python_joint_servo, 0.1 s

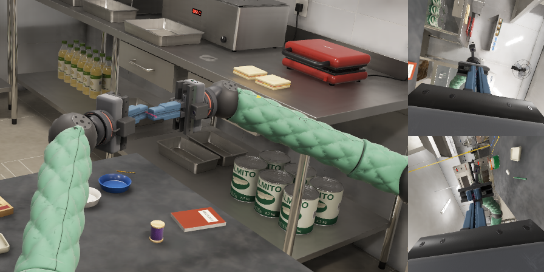R joints 62 39 -51 86 -39 51 -156, 913 -105 257, 10 99 0, -3 0 -100, 2. L joints 66 25 -56 82 129 -39 31, 939 -89 256, 15 -99 -1, 3 -1 100, 5. Torso joints 628. Camera 70 817 709, 57 -74 -37, -76 -64 11
right.servo_j([1.079, 0.682, -0.883, 1.499, -0.683, 0.888, -2.723])
right.gripper.move(0.002)
left.servo_j([1.147, 0.431, -0.976, 1.425, 2.256, -0.687, 0.537])
left.gripper.move(0.005)
torso.move(0.628)

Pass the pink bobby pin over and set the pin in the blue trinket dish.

right.gripper.move(0.000)
left.gripper.move(0.000)
